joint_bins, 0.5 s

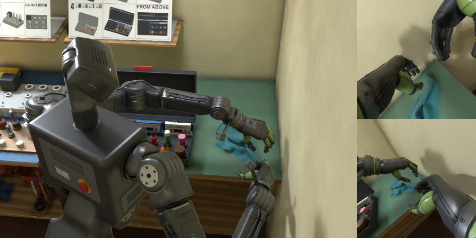R joints -31 42 25 124 78 -38 38, 396 -302 904, 35 80 -49, 92 -39 1, 45, tips 15 17 124, 21 77 125, 4 77 125, -13 77 122, -28 79 110. L joints 76 -16 -88 53 66 -37 -2, 516 -285 896, 25 -13 -96, -28 94 -20, 28, tips 15 -26 124, 21 -69 125, 4 -69 125, -12 -69 121, -28 -71 109. Torso joints 401. Base. Camera -543 -721 1953, 62 46 -63, 57 -82 -4

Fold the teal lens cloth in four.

128 128 128 128 128 128 128 120 128 128 128 128 128 128 128 128 128 128 128 128 128 128 128 143 148 128 176 91 81 227 88 128 130 128 128 127 128 128 126 128 128 126 128 128 126 128 128 128 128 128
